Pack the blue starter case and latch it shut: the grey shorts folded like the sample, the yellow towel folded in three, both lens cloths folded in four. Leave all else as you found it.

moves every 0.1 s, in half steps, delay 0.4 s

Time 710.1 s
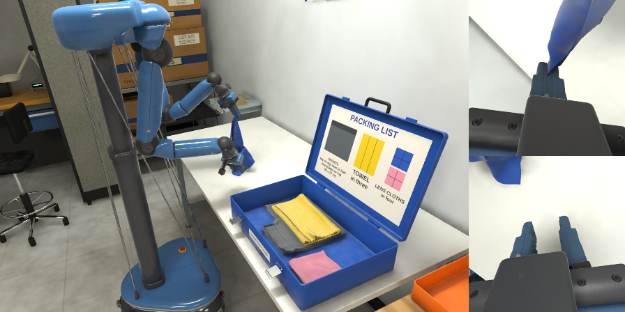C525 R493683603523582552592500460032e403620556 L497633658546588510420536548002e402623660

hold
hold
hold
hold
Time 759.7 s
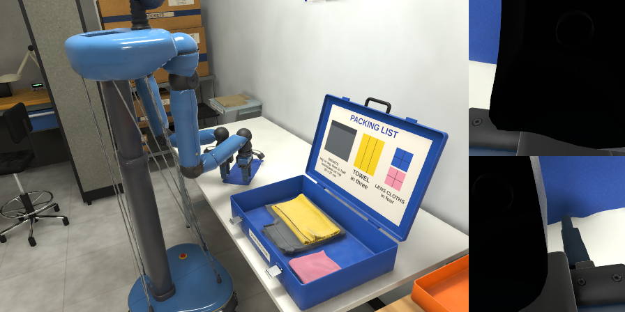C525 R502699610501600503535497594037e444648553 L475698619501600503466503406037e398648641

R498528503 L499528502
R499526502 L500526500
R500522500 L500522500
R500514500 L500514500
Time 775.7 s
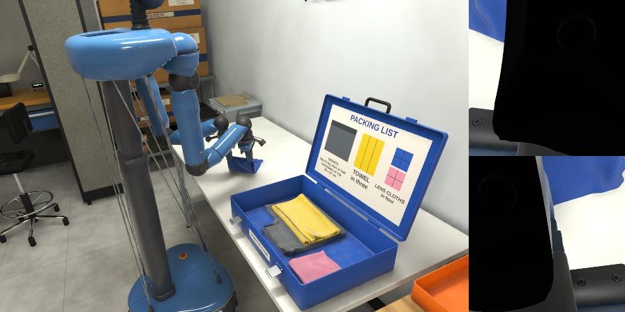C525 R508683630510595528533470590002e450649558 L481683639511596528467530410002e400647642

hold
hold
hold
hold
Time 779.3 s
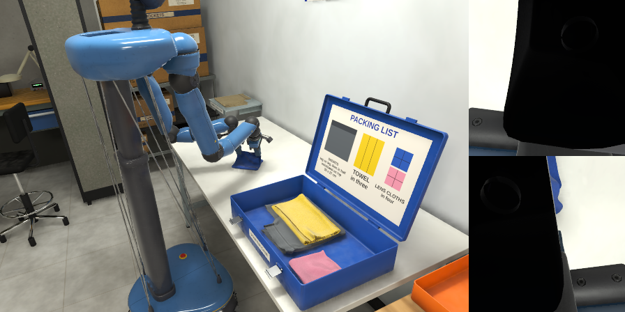C525 R520692663513593535532463587002e465644579 L494692672513593535468537413003e407646646

R500502500499500502500 L500502500499500502500
R502506501496500502500 L500506500496500502500
R503510502492500502500 L501510503491500503500
R503514502488500504500 L502514504488500504500
R504518505486500507500 L501518506487500505500
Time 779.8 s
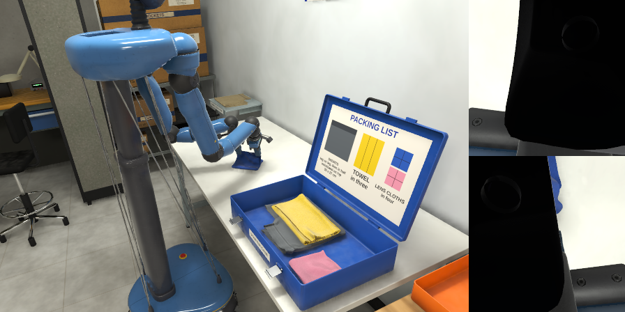C525 R520692663513593535532463587002e465644579 L494692673513593535468537413003e407646646

R503522507483500508500 L502520508483500508500
R504520508482500505500 L503522509481500506500
R506520509482498505500 L503522509483500508500
R505520511483500508500 L505520511483500508500
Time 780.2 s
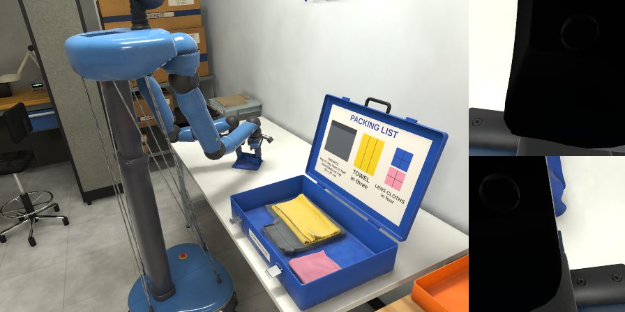C525 R521696664509596527533472590002e468642584 L494696673510596527467529410003e409646648

R507518512484500506500 L504520512481500506500
R507516512485500504500 L504518512484500506500
R505514511485500504500 L503514509487500505500
R503508507491500503500 L502508508491500503500
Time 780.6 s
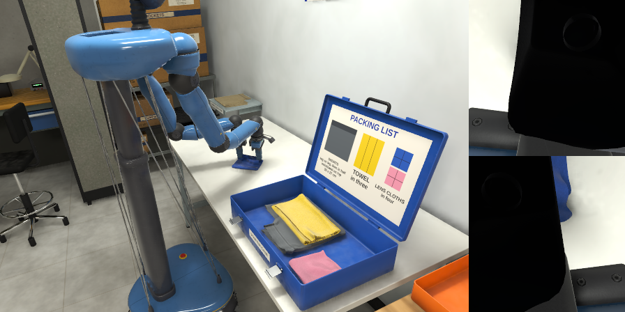C525 R522701666504599513534486593002e474637593 L495701676504599513466514407003e414644651

R502504504494500501500 L501506506496500502500
L501502503499500502500
R500500500
R498500499500500500500
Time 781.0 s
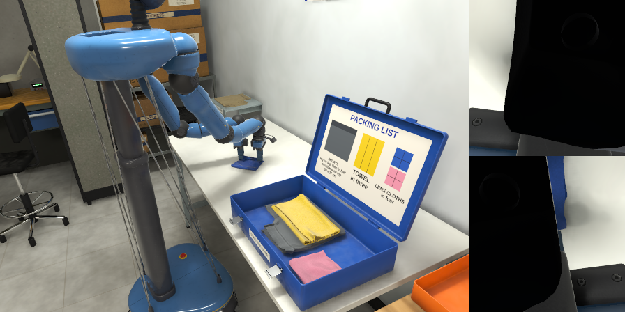C525 R523704668501600503534497594002e478632600 L496704678501600503466503406003e418643654

hold
R500498500500500500510 L498500499500500500510
R502498501500500500506 L498500499500500500505
R502500501500500500510 L500500500500500500509
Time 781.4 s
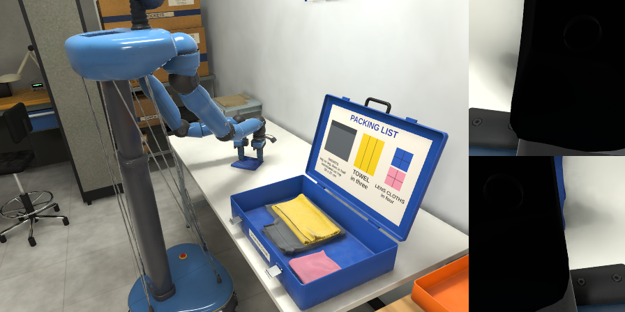C525 R523704669500600502534498594002e479630602 L496704678500600502465502406003e419642654

R502500501 L501500503
R501500503500500500516 L502498504500500500505
R501500506 L503498507
R502498508500500500522 L503498509500500500506
R504498512 L505498511
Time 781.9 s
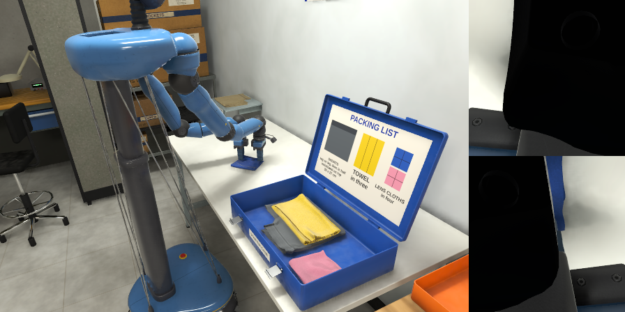C525 R523704669500600502534498594002e479630603 L496704678500600502465502406006e419642655

R504498515500500500506 L504498512
R506496516 L504498515
R506494516 L506496519
R505492518501500498500 L506492519
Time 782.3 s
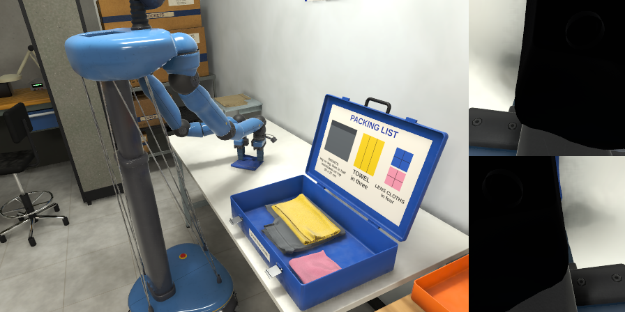C525 R524704670500600502534498594025e480628605 L497704680500600502466502406024e420641655

R506490516504500498500 L506488516504500498504
R505480513507500497500 L505480513507500497500
R503470509507500497506 L504472508508500498508
R498462499507500497500 L499460497507500497500
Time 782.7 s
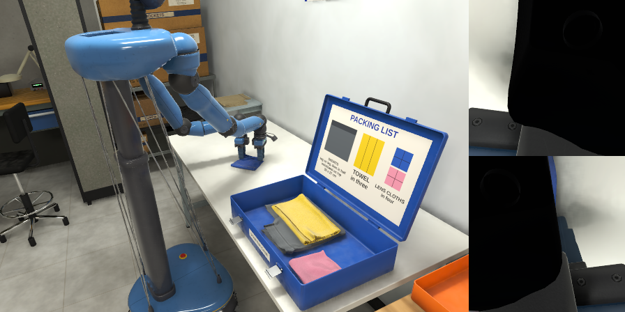C525 R525703674500600502534498594026e482624608 L498703684500600502466502406024e422640657

R495454487506500499510 L493452486504500498508
R489452466 L487452469503500499500
R483454450500500500511 L484456453
R478468437497500501500 L478466437499500502500
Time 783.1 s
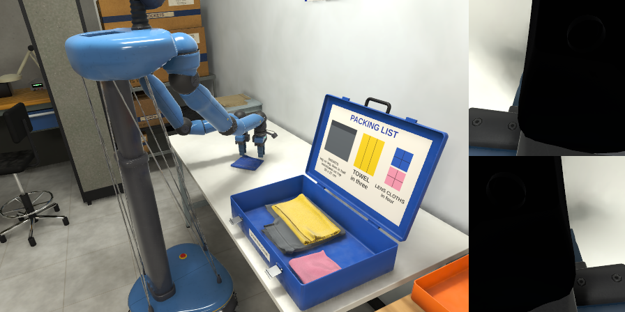C525 R526698677502600506534493594026e481627606 L499698686502600507466507406032e421641656

R475480430496500502500 L475478430496500502500
R475488430496500502500 L474488432496500502500
R476494435494500501500 L477494438496500502503
R482498452 L483498454
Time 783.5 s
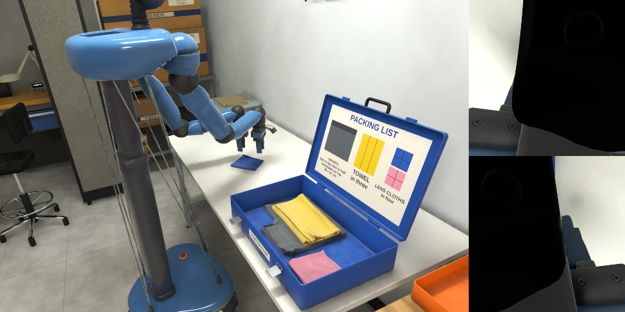C525 R523688669503600508534491594038e475635596 L496688678503600508466509406036e417643652

R490500472 L492500473497500501500
R496502488499500502500 L496502488
hold
R500500500
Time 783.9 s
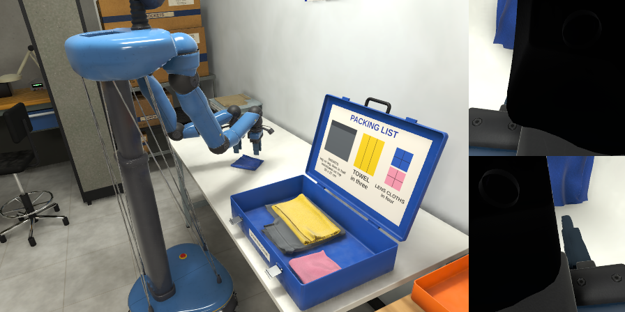C525 R518686654502600506534494594038e470641586 L491686663502600506466506406036e412645648

hold
L500498500
hold
hold
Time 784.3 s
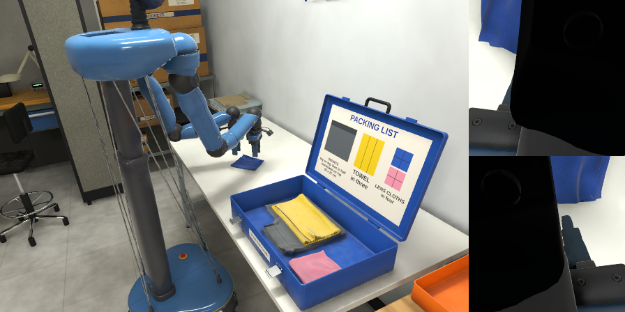C525 R517686652502600505534494594038e469641585 L490686661502600505466505406039e412645648

hold
R495502497500502500500 L497502501
R490506493500504500500 L493506500500504500500
R481512489500508500500 L487512501501508498500
R476518486501512498500 L483518500501512498500
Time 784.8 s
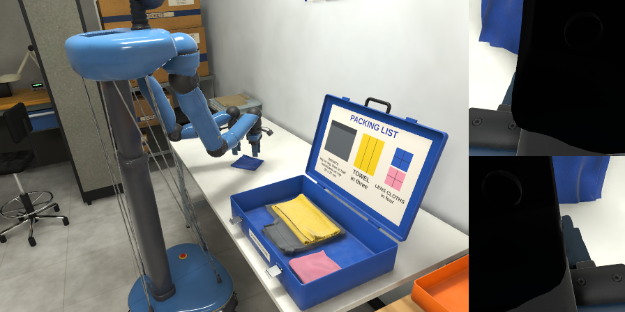C525 R517686652502600505534495594038e469641585 L490686661502600505466505406039e412645648

R474524485501514498500 L481524499503514499500
R476530486503516499500 L486530500503516499500
R485534490503514499500 L490534500501514498500
R492536494500510500500 L494536501501510498500
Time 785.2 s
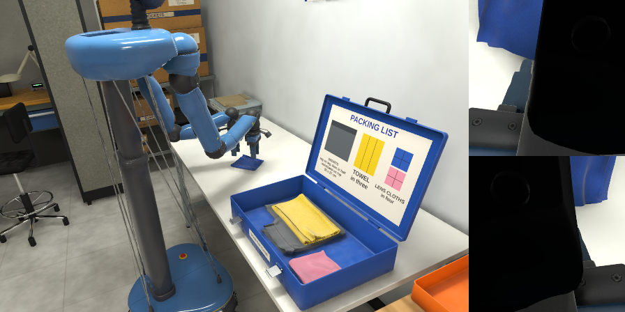C525 R514688650502600505539495592038e468642583 L488688661502600505462506408039e410645648

R497534498500506500500 L499534502500506500500
R500532500 L500532500
R500522500 L500522500
R500514500 L498514499
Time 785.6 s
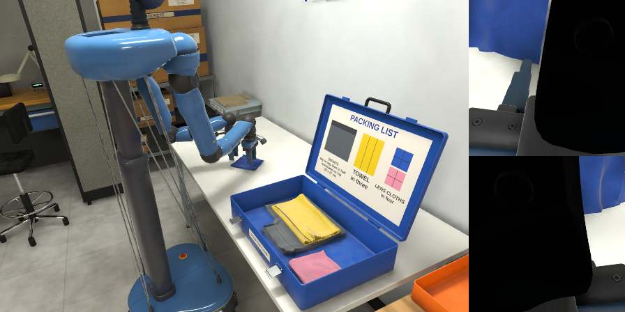C525 R510696647503600506549493587038e463645578 L485696661504600506451508413039e405647647

hold
hold
hold
R500502500 L500502500
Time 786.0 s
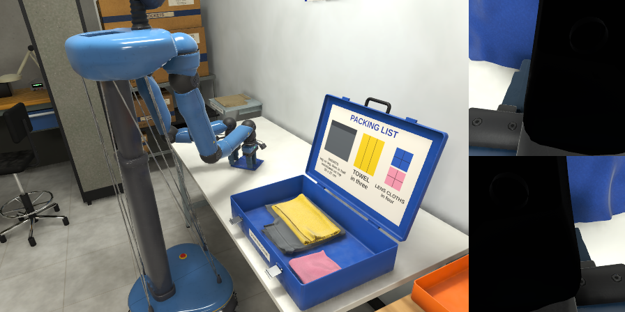C525 R510701647503600506550493586038e463645578 L485701661503600506450507413039e404647647

R500504500 L500506500
R500510500 L500510500
R500514500 L500512500
R500516500 L500516500
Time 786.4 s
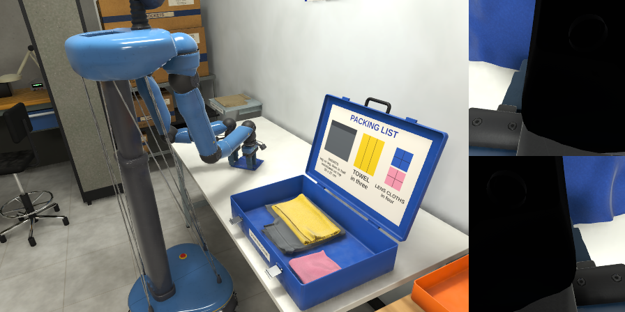C525 R510701647504600506550493586038e463645578 L485701661504600506450507413039e404647647

R500518500 L500518500501500498500
R500518500 L500518500
R498514499 L500516500
R498510499 L500510500
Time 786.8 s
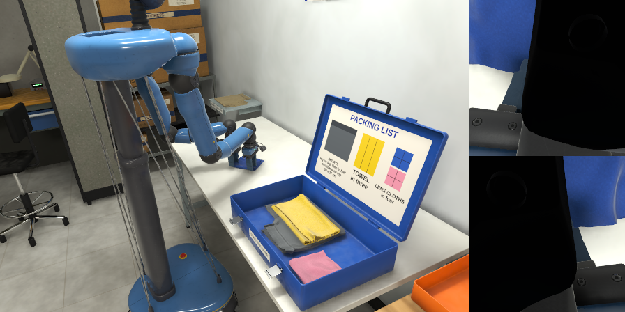C525 R510704647503600506550493587038e463645578 L485704661504600506450507413039e404647647

R500508500 L501508498
hold
R500508500500500500496 L502508501500500500496
hold
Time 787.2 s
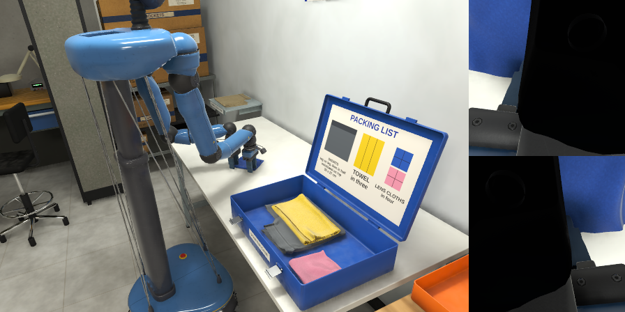C525 R510707647504600506550493586038e463645578 L485707661504600507450508413039e404647647

hold
hold
L503508502503500499495
R502508504503500499496 L504508505
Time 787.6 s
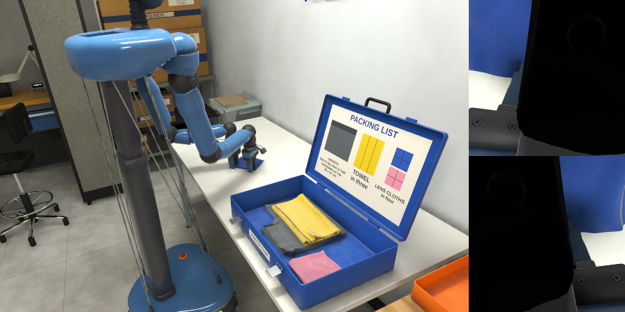C525 R510707647504600506550493587038e463645578 L485707661504600506450507413039e404647647

R504508505503500499492 L506508509502500497496
R504508505 L508508510
R504508508503500499496 L506508509504500498496
R506508509504500498500 L508508510507500497500
